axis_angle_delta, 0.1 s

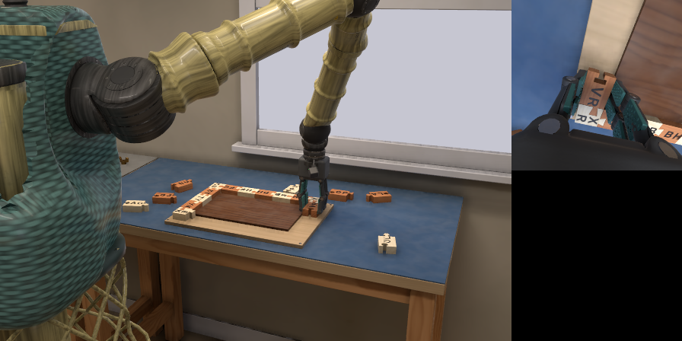R 670 -439 41, 0 1 -100, 10 100 1, 43. Base. Camera -841 -752 678, 90 29 -33, 30 -95 -1

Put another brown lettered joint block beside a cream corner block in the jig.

position: 0.0 0.0 0.0; rotation: -0.99 0.11 -0.02 0.5; gripper: 5.5
base: 0.0 0.0 0.0
